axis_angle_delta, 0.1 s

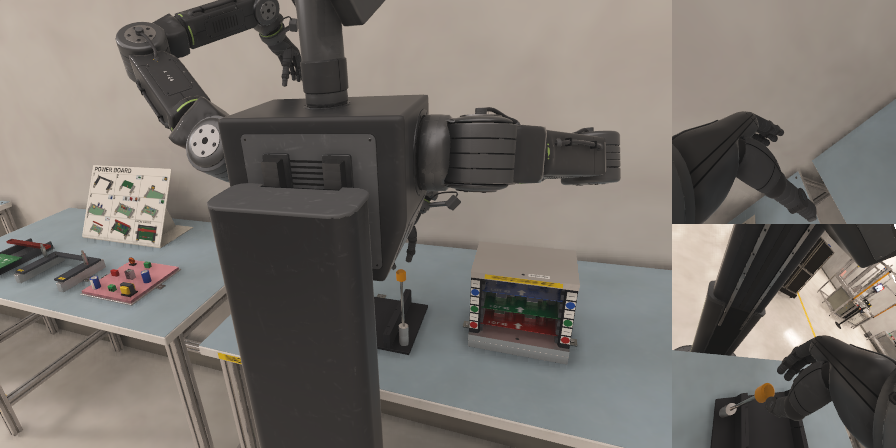R 276 -41 1082, 0 0 -100, -77 64 0, 31, tips 13 18 105, 18 61 105, 4 61 106, -11 61 102, -23 63 92. L 545 300 1437, 0 0 -100, -100 0 0, 81, tips 13 10 103, 18 -89 104, 3 -89 105, -11 -90 102, -24 -88 86. Base. Camera -557 -259 1559, 84 36 -40, 36 -93 -9

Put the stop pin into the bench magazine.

right position: 0.0 -0.1 -1.9; gripper: 3.1; thumb: 0.0 0.0 0.0; ring: 0.0 0.0 0.0; little: 0.0 0.1 0.0
left position: 0.0 0.0 0.0; rotation: 0.66 -0.75 0.00 0.1
base: 0.0 0.0 0.0
